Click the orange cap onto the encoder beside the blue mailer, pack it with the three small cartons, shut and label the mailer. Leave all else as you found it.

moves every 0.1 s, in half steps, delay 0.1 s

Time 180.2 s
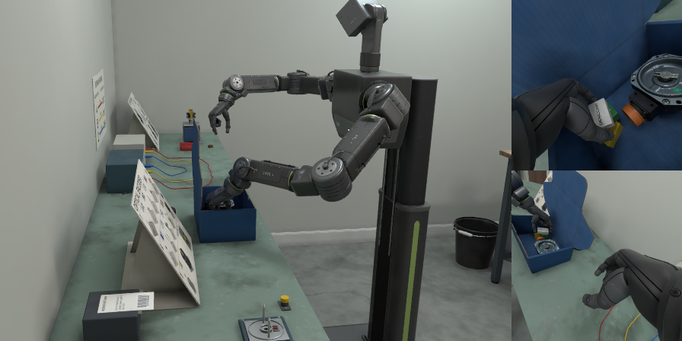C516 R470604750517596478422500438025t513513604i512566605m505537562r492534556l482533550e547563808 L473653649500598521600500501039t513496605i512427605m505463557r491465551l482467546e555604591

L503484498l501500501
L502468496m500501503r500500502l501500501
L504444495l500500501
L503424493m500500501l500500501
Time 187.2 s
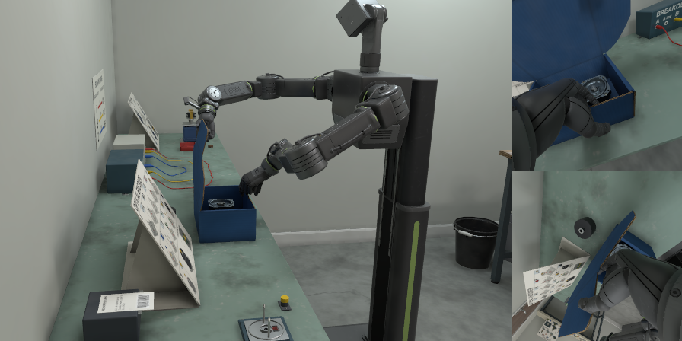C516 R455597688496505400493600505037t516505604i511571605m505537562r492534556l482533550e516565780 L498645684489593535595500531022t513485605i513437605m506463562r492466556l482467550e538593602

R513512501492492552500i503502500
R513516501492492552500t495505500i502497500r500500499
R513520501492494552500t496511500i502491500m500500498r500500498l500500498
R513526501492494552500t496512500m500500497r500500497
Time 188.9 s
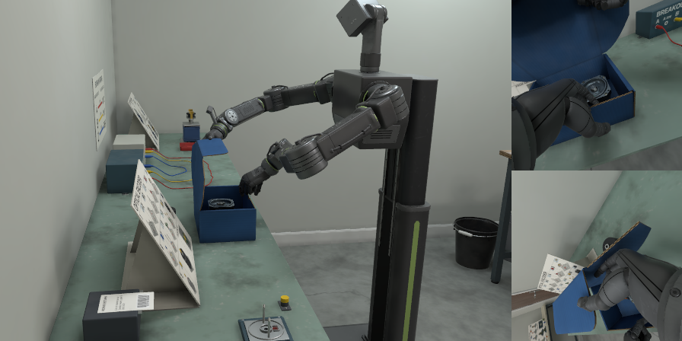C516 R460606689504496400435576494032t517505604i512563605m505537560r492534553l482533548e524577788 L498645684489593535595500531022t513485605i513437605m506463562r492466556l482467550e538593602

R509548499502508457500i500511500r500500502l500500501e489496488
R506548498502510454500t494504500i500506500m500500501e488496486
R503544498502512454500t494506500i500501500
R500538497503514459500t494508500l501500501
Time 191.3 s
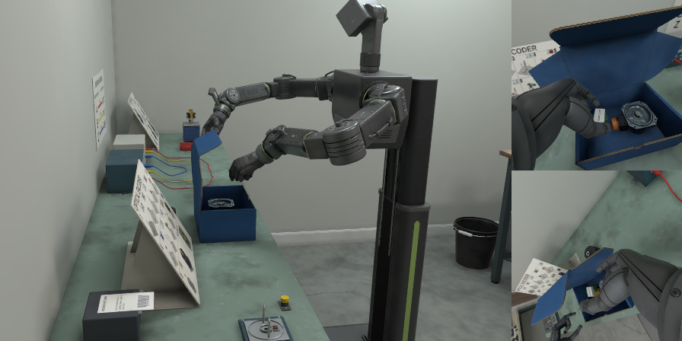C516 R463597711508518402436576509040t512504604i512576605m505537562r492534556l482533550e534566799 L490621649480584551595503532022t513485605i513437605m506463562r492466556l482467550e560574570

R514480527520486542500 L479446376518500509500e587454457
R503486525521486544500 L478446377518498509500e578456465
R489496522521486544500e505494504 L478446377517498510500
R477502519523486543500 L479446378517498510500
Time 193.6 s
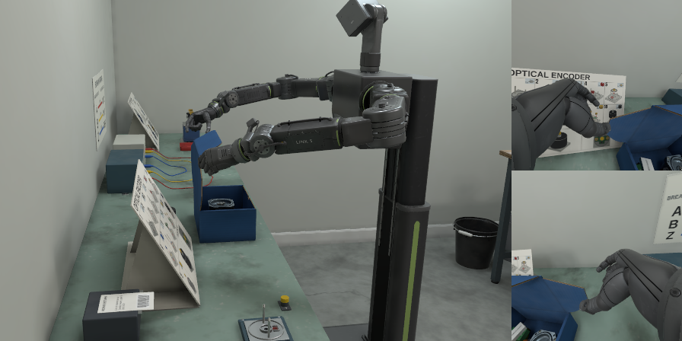C516 R450599724496563423400493500040t512504604i512576605m505537562r492534556l482533550e536567801 L472599601469563571594507534022t513485605i513437605m506463562r492466556l482467550e579562561

hold
R498510487500500497500t500503500i500497500 L495510513500500497500
R494520470t500508500i500491500 L486520525501500494500
R489532456501500494500t500504500i500495500 L475532537503500493500
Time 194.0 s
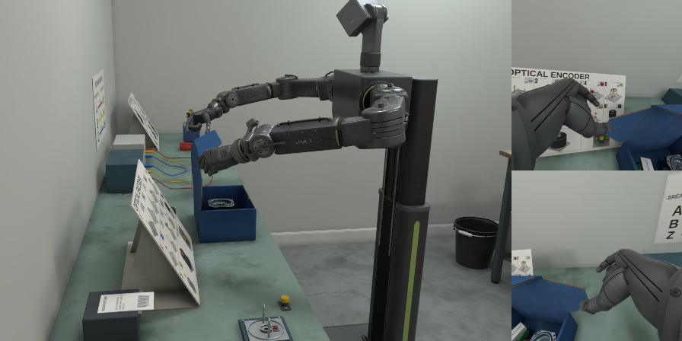C516 R449600723496563423400494500038t512505604i512574605m505537562r492534556l482533550e536567801 L471600602470563571594506534022t513485605i513437605m506463562r492466556l482467550e579562561

R486538449501500492500t501512499i501488499m500500499r500500499l500500499 L470538545501500492500
R489538449t501500500i500498500m500500501l500499500 L473540545
R495536450t500503500i500495500m500500501e466508468 L478536542
R499532457500500497500t500501500i500498500m500500501 L484532540
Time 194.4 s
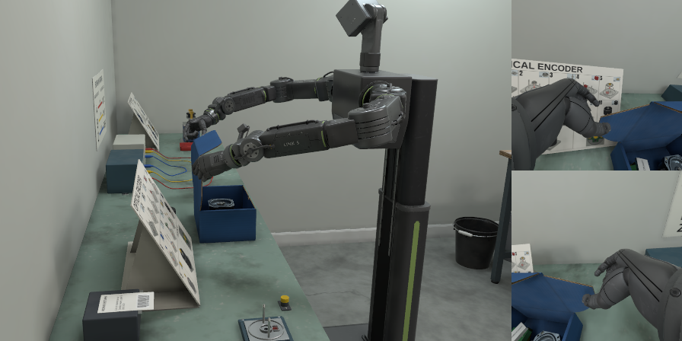C516 R447606715499564423400498499026t513512604i513565605m505536562r492534555l482533550e530569796 L466606609472564572594502534022t513485605i513437605m506463562r492466556l482467550e572562563

R503528462t501521496i502479495m500500498r500500499l500501499 L489528537
R502526467t500501500i500499500m500500499r500500501l500501500 L491526533
R502522472t500506500i500496500r500500501 L492522527
R502514482t499492501i499510502m500500501
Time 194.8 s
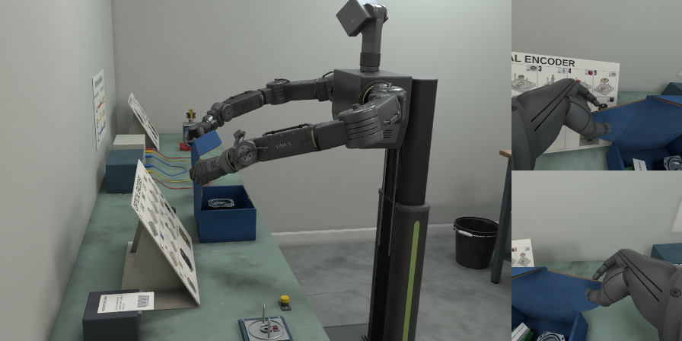C516 R447611709500564423400499499013t513521603i513556604m505536562r492534555l482533550e527571792 L464611615472564572594502534022t513485605i513437605m506463562r492466556l482467550e566563566

L500506510
L501504509502500499500
R502506499500500500500 Lm499500503
Rm500500503 L499506506
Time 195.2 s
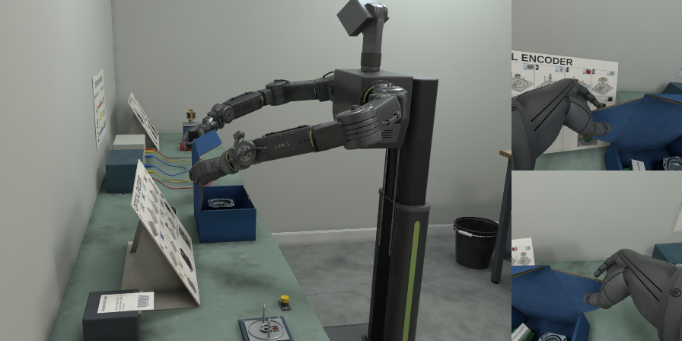C516 R447612707499564423400498499021t512516604i513563605m505536561r492534556l482533550e526572791 L464612616472564572594502535022t513485605i513437605m506464560r492466556l482467550e565564566

hold
R502506499t500505500i500496500m500500502 Lt500495500i500505500m500500503
hold
Ri500496500 Lt500495500i500505500
Rt500503500i500496500 Lt500495500i500505500
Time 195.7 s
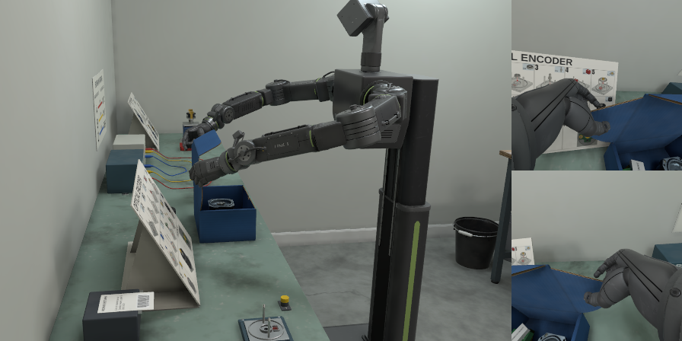C516 R447612707499564423400498499017t512519604i513560605m505536561r492534556l482533550e525572791 L464612616472564572594502535017t513482605i513440605m505464560r492466556l482467550e565564567

Rt500503500i500496500 Lt500496500i500505500m500500503
Ri500496500 Lt500496500i500506500
Rt500503500i500496500 Lt500496500i500506500
Rt500503500i500496500 Lt499496500i500506500
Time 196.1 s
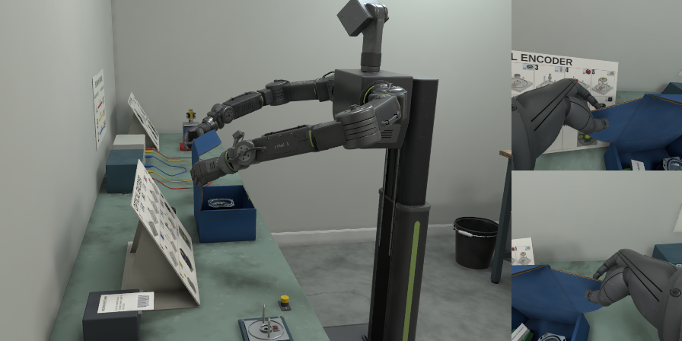C516 R447612707499564423400498499012t512522604i513556605m506536560r492534556l482533550e525572791 L464612616472564572594502535010t513477605i513446606m505464560r492466556l482467550e565564567

Rt500503500i500496500 Lt500495500i501506500
Rt500503500i500496500 Lt500495500i501506500
Rt500503500i500495500 Lt500495500i501506500
Rt500503500i501495500 Lt500495500i501505499
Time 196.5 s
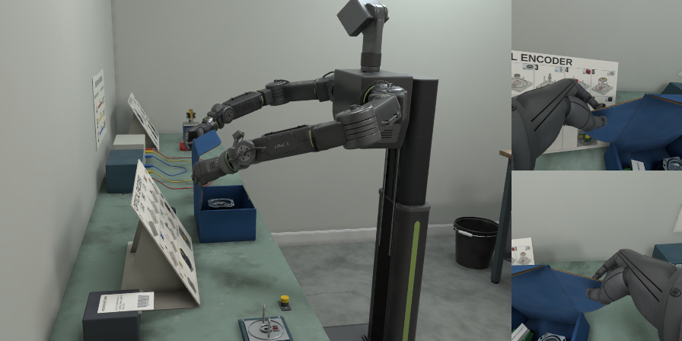C516 R447612707499564423400498499006t513525604i513551605m506536560r492534556l482533550e525572791 L464612616472564572594502535001t513472605i514453606m505464560r492466556l482467550e565564567

Rt500503500i501495500 Lt500499499i500503499
Rt500503500i501495500 Lt501494498i501506498m500500502r500500499l500500499
Rt500503501i500495500 Lt501487495i502511495m500499500r500500497l500500498
Rt500503500 Lt502481492i503516492m500500498l501500498
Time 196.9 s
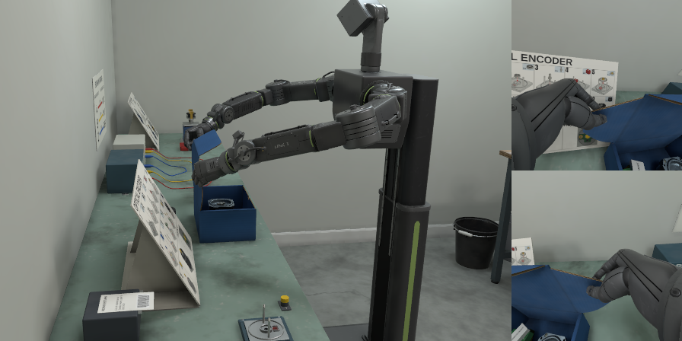C516 R447612707499564423400498499000t513529604i514546606m506536560r492534556l482533550e525572791 L464612616472564572594502535000t513470605i514458605m505464559r492466555l482467550e565564567

Rt500504500 Lm500500498l501500498
Rt500506500i500499500 Li502514493m500500498r500500498l501499498
Rt500506498i501492497m500501502r500500499 Lt502482493m500500498r500500498
Rt501512495i503485494m500501499r500500497l500500498 Lm500500498r500500498l500500498
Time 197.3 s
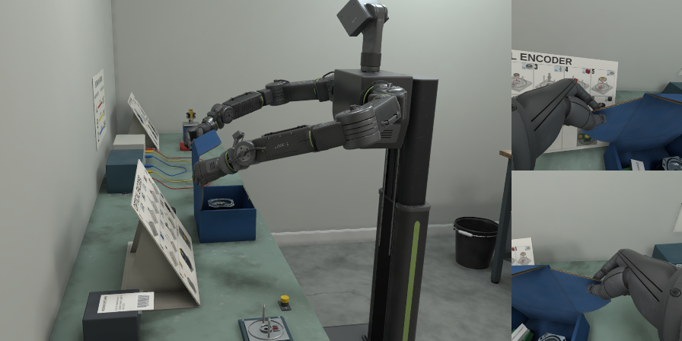C516 R447612707499564423400498499000t513531605i514544606m506536560r492534556l482533550e525572791 L464612616472564572594502535000t513469604i514459605m505463557r492466553l482467547e565564567

Rt502517492i504480491m500500498
Rm500500498l501500498 Lm500500498r500500498l500500498
R511506502498502501500t502518493m500500498r500500498l501500498 L511506505498498501500
R527508503498504504500i503483492m500500497r500500498 L526508509498496504500
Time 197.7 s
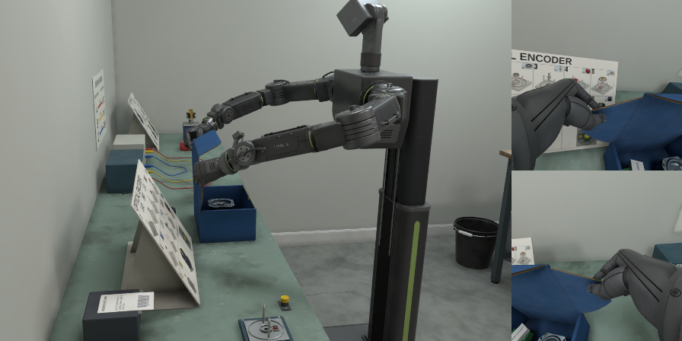C516 R447612707499564423400498499000t513532604i514542605m506537558r492534553l482533548e525572791 L463612616472564572594502535000t513469604i514459605m505463555r492466550l482467545e565564567

R545512505499508508500r500500498l500500498 L544512514499492508500m500499499r500499498l500499498
R561514504498512511500 L559514518500486510500
R566516500497520509500m500500498r500500498l500500498 L560516524500480510500
R561514494496528508500 L553514527500472510500
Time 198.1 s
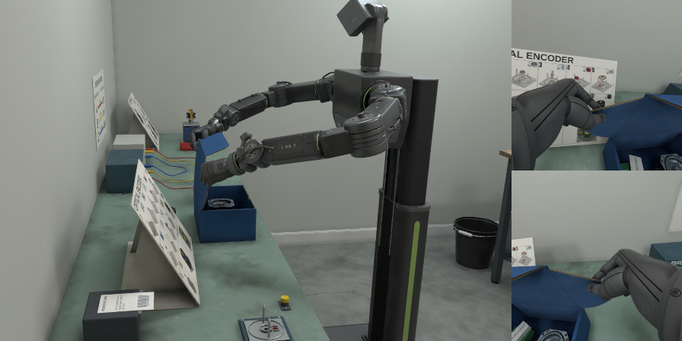C516 R452613708494564423400494503000t513532604i515542605m506537555r492534551l482533546e530575794 L469613617467563570592505538000t513468604i514459605m505462553r492466548l482466543e571570564

R555514484494534509500 L544512532501466512500t503484494r500499499
R550512477492540513500t503517493m500501499r500501498l500501498 L539512539503460515500e525568512
R550510470490542514500 L536510545504456517500
R548508464489544512500 L533508550506454515500
